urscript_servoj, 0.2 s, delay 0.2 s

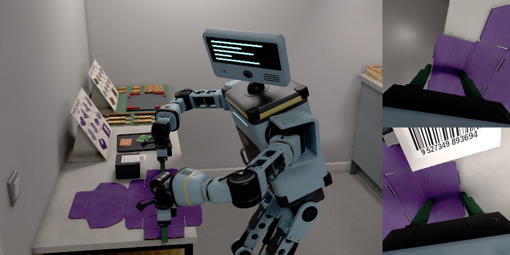R joints 93 55 -88 114 77 -79 70, 432 -242 16, 1 7 -100, -17 -98 -8, 70. L joints 101 44 -95 92 86 -76 39, 519 239 16, -1 -8 -100, -16 -98 8, 70. Torso joints 455. Base. Camera 761 1591 969, -23 -90 -37, -97 25 -1
servoj([1.6261, 0.9590, -1.5389, 1.9980, 1.3479, -1.3759, 1.2231]) # right
rq_move(93) # right
servoj([1.7641, 0.7698, -1.6570, 1.6088, 1.5037, -1.3277, 0.6794]) # left
rq_move(93) # left
set_torso([0.455])
set_base([0.000, 0.000, 0.0000])

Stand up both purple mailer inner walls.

servoj([1.6472, 0.9827, -1.4750, 2.0301, 1.4215, -1.3552, 1.2171]) # right
servoj([1.7787, 0.7952, -1.5915, 1.6346, 1.5918, -1.3414, 0.6625]) # left
set_base([0.000, 0.000, -0.0001])
